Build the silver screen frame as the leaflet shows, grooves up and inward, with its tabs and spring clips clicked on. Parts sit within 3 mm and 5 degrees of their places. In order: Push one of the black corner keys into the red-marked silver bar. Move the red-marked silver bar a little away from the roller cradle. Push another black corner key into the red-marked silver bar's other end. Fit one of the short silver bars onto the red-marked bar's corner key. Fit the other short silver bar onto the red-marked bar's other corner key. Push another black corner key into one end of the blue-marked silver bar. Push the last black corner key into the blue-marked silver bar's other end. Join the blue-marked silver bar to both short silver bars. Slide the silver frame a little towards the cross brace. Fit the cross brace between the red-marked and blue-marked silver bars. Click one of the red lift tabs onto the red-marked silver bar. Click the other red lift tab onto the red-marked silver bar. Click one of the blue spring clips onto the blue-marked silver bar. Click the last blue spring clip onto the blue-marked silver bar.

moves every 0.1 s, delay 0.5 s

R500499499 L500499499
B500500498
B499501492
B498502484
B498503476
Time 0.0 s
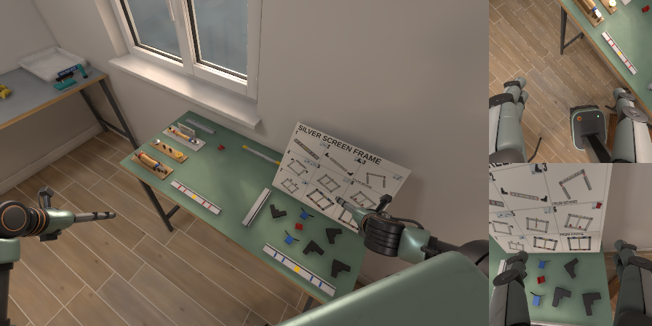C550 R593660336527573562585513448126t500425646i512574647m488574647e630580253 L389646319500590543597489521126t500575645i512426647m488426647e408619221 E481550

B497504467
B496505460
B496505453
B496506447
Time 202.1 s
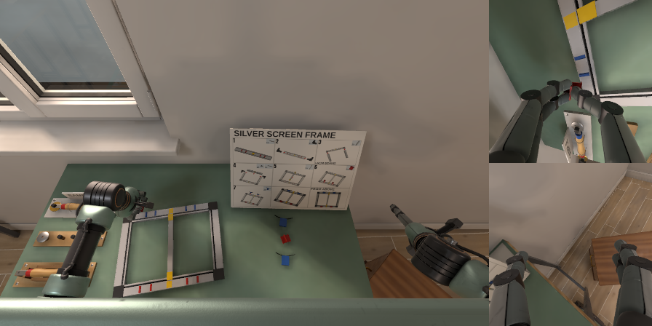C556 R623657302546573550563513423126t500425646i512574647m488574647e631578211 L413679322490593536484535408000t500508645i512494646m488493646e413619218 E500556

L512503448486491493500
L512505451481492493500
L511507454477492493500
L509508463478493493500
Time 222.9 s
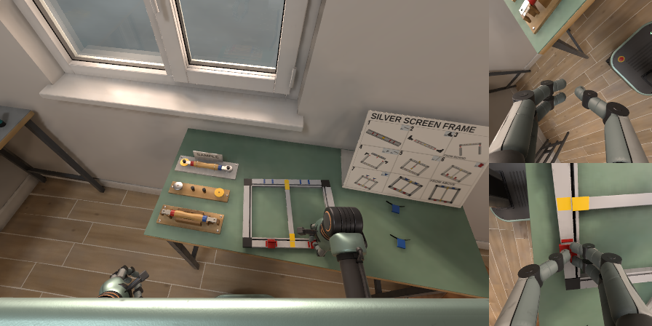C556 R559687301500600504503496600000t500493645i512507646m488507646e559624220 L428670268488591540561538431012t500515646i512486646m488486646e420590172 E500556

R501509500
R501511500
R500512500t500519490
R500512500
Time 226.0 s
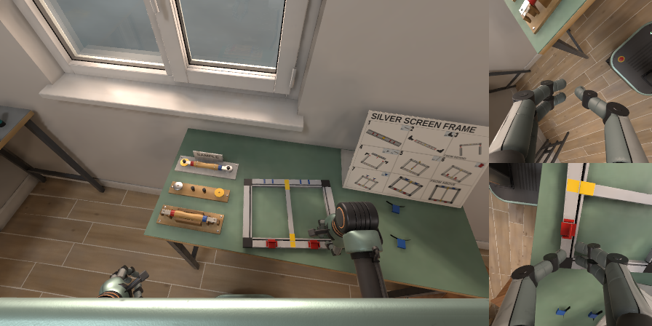C556 R570678301505599512472489595012t500485645i512514646m488514646e574622213 L428670268488591540561538431012t500515646i512486646m488486646e420590172 E500556

R531503499507476486500
R521503499505484491500
R509501500502493496500
R502500500501498498500
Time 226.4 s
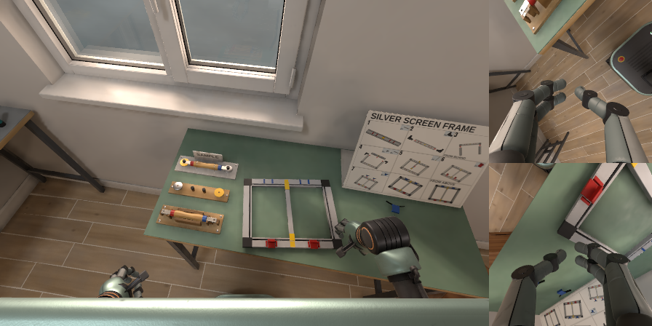C556 R585676301511595530432486572012t500485645i512514646m488514646e595612205 L427670268488591540561538431012t500515646i512486646m488486646e420590172 E500556

hold
hold
hold
Rt500499501m500501501
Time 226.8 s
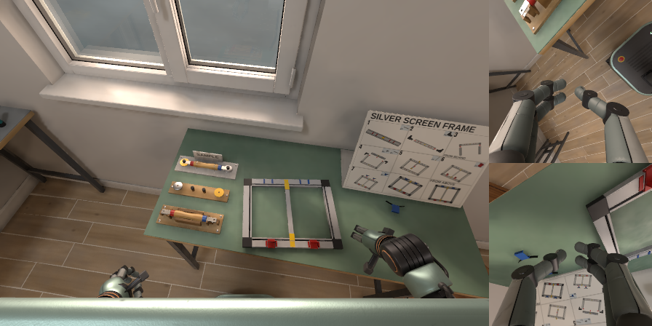C556 R596677301515589542412493547012t500485645i512514646m488514646e606603202 L427670268488591540561538431012t500515646i512486646m488486646e419590172 E500556

Rt500491503i500509503m500509503
Rt500472506i500528506m500528506
Rt500454503i500547503m500547503
Rt500453499i500550498m500550498
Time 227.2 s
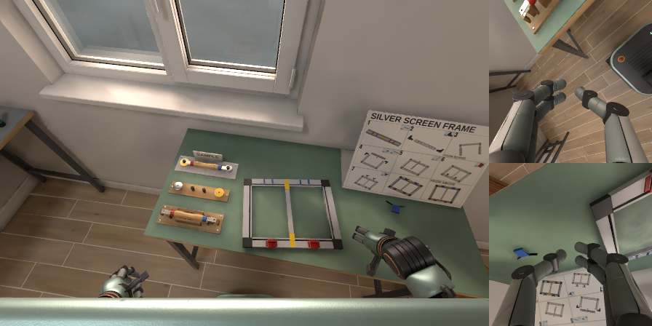C556 R596677301516589543412493546012t500485645i512514646m488514646e606603202 L427670268488591540561538431012t500515646i512486646m488486646e420590172 E500556

Rt500463494i500536494m500536494
Rt500480495i500519495m500519495
hold
hold
R504499500499504502500t500504500i500497500m500497500
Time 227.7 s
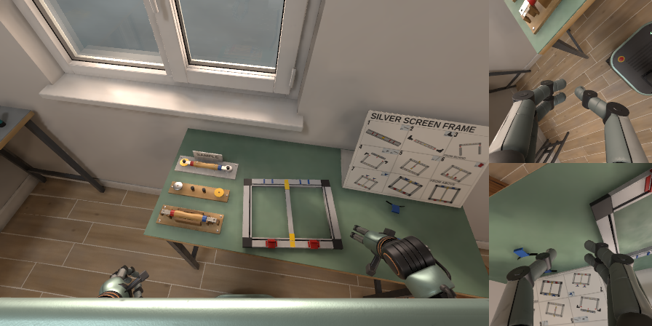C556 R596677301516589543412493546077t500452651i512546652m488547652e606603202 L427670268488591540561538431012t500515646i512486646m488486646e420590172 E500556

R509499501498508505500t500512500i500489500m500488500
R514500501497513508500i500489500
R518500501496516509500t500510499i500490499m500490499
R519500502496518509500t500507499i500490499m500490499
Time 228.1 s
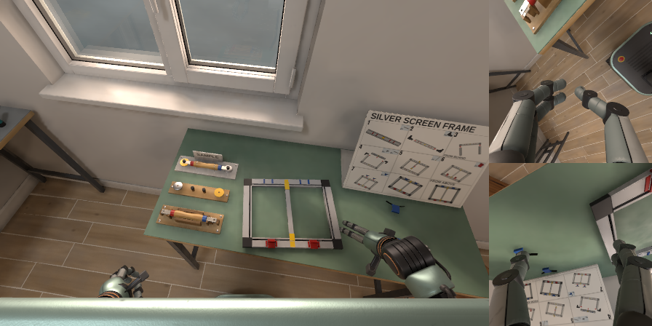C556 R596677301516589543412493547126t500425646i512573647m488574647e606603202 L427670268488591540561538431012t500515646i512486646m488486646e420590172 E500556

R519501502496519509500t500506500i500489500m500489500
R519502501496519509500t500505500i500488500m500488500
R519502500495519509500t500506500i500488499m500488499
R518503501495519508500t500507500i500489495m500488495
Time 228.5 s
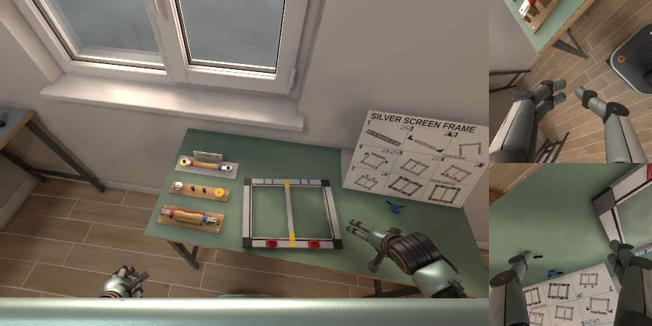C556 R601677301514592538420488559109t500436646i512563647m488563647e614599207 L427670268488591540561538431012t500515646i512486646m488486646e420590172 E500556

R519504502495519507500t500508500i500488490m500488490
R519504501495519506500t500509500i500487485m500487485
R519504501495520506500t500509496i500489488m500489488
R519506501495520506500t500509492i500496493m500497493
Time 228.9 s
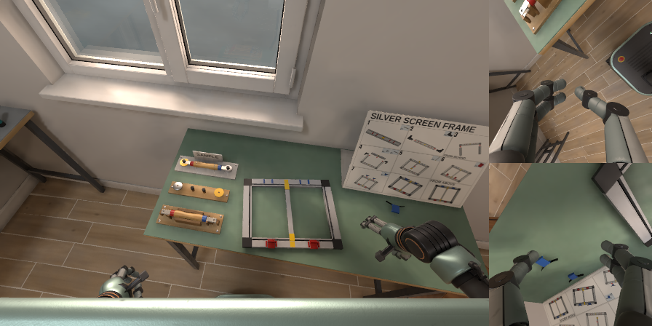C556 R609678301510595528442483580090t500443646i512550647m488550647e623593214 L427670268488591540561538431012t500515646i512486646m488486646e420590172 E500556

R519507501495520505500t500509490i500497498m500497498
R518507501494520505500t500512487
R518507501494520504500t500510496i500496499m500496499
R518508501494519503500t500499501i500499500m500499500
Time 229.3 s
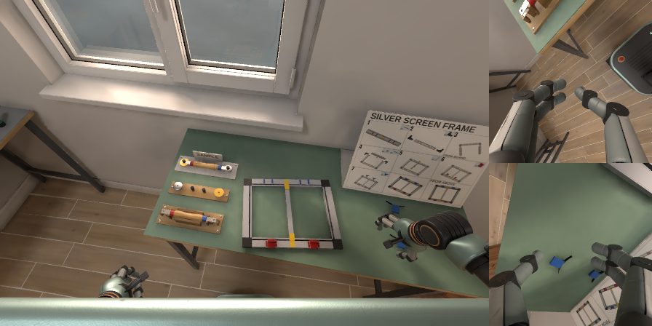C556 R616679302507598520466484593067t500451646i512536638m488536638e625592218 L427670268488591540561538431012t500515646i512486646m488486646e419590172 E500556

R516509501495517503500t500499498
R512508500496513502500t500500495
R507507500497509501500t500504495
R504505500t500502499i500498499m500498499
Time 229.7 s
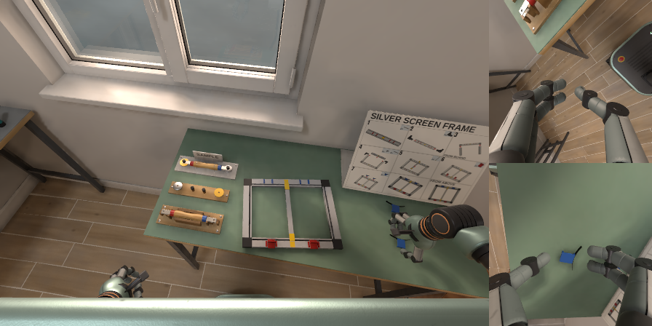C556 R625682302503599510496490599049t500464636i512530631m488530631e625593223 L427670268488591540561538431012t500515646i512486646m488486646e419590172 E500556

R501503500t500506499i500494498m500494498
R499502500t500502499i500499500m500499500
R499501500500500500500t500500499i500502501m500502501
Ri500504501
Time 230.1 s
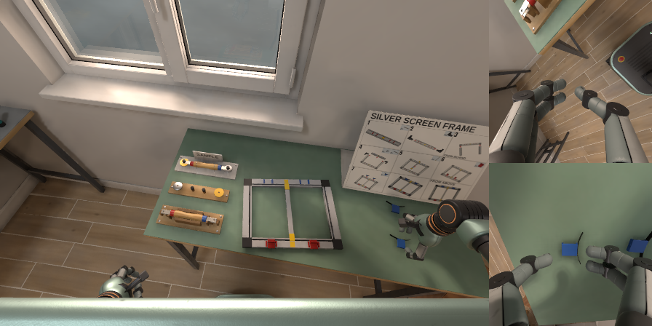C556 R632687302500600501523499597044t500467631i512528631m488529631e621599229 L427670268488591540561538431012t500515646i512486646m488486646e419590172 E500556

hold
hold
hold
hold
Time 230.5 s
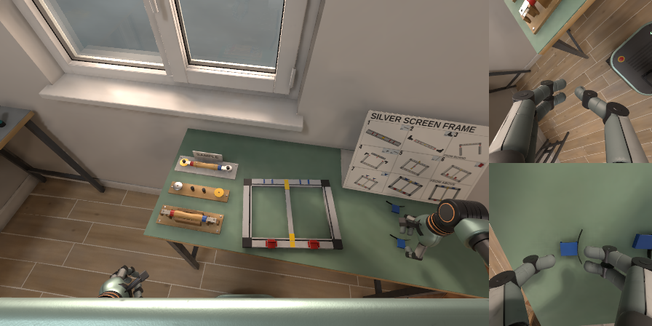C556 R633689302500600500526500597036t500472629i512525629m488525629e620600230 L427670268488591540561538431012t500515646i512486646m488486646e420590172 E500556

hold
hold
R499498499
hold
R499499500
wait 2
R499504500500501499500
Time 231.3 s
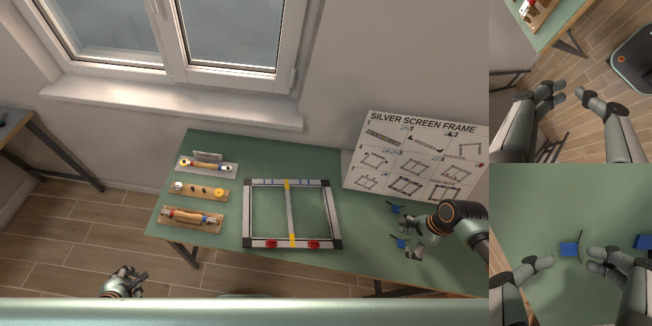C556 R633689302499600500526500597042t500470629i512529631m488529631e620600230 L427670268488591540561538431012t500515646i512486646m488486646e420590172 E500556

R498508499
R498512499500501500500
R498513500
R499512501
R499509500
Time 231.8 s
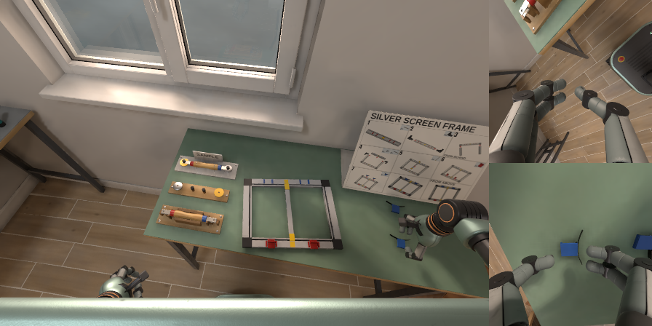C556 R633689302500600500526500597042t500470629i512529631m488529631e620600230 L427670268488591540561538431012t500515646i512486646m488486646e420590172 E500556

R500505499
R499501500
hold
hold
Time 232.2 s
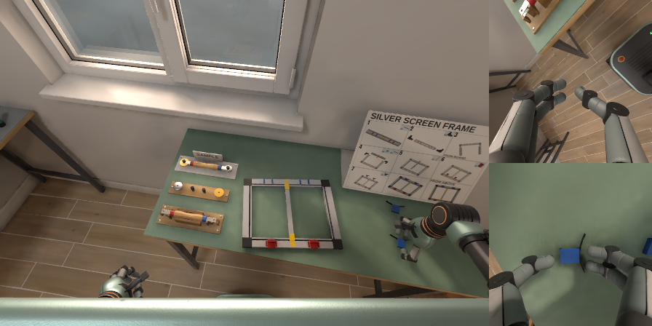C556 R632695302500600500527500596042t500470629i512529631m488529631e616604231 L427670268488591540561538431012t500515646i512486646m488486646e420590172 E500556

Rt500506500i500496500m500496500
Rt500507500i500495500m500495500
hold
Ri500496500m500495500
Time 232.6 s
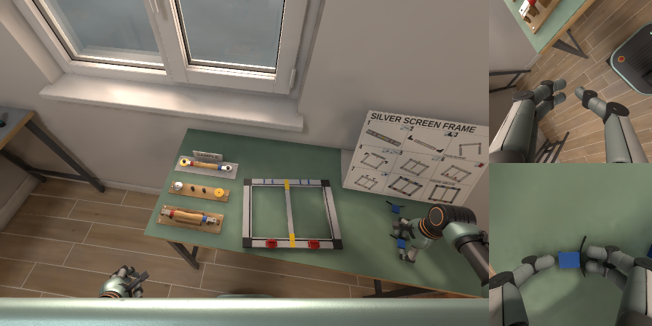C556 R632696302500600500527500596041t500470629i512529630m488528630e616605232 L427670268488591540561538431012t500515646i512486646m488486646e420590172 E500556

Ri500496501m500496501
Ri500496501m500496501
Rt500497500i500496500m500496500
Rt500499500i500500499m500499500
Rt500503498i500499499m500499499
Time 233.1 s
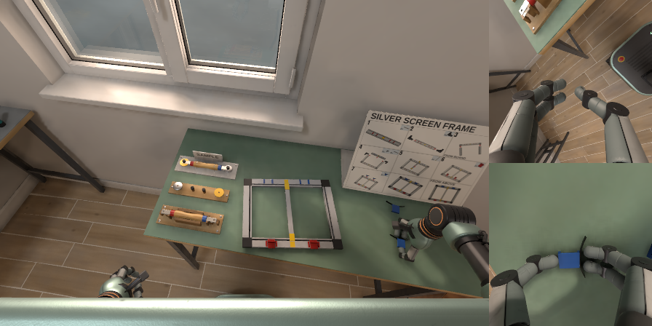C556 R632696302500600500527500596031t500476629i512524630m488524630e616605232 L427670268488591540561538431012t500515646i512486646m488486646e420590172 E500556

Rt500507498i500498499m500498499
Rt500506498i500496499m500497499
Rt500506498i500494498m500495498
hold
hold
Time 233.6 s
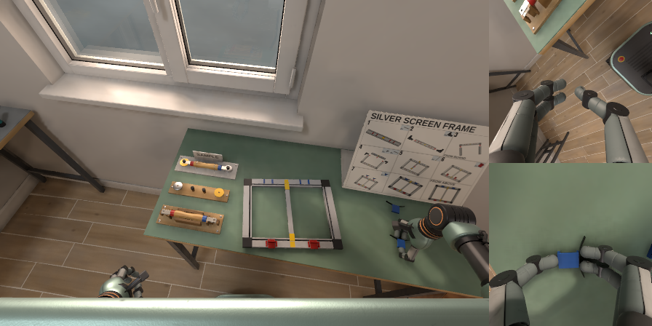C556 R632696302500600500527500596029t500475629i512521630m488520630e616605232 L427670268488591540561538431012t500515646i512486646m488486646e420590172 E500556

R500493500t500506498m500495499
R497486502502500499500
R485483511510499496500
R470483520519497494500
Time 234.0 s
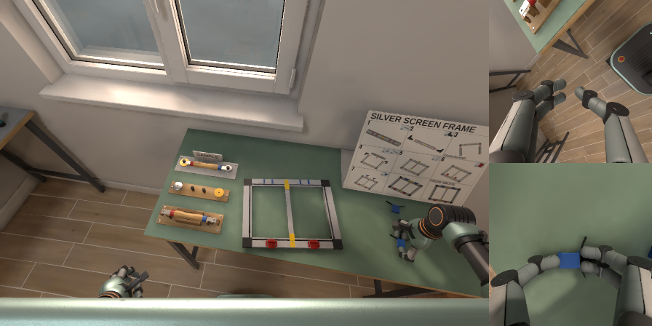C556 R632696302500600500527500596026t500477628i512521630m488520630e616605232 L427670268488591540561538431012t500515646i512486646m488486646e420590172 E500556

R460485526523496494500
R457489529522496494500
R457491531519496494500
R458493532515496495500
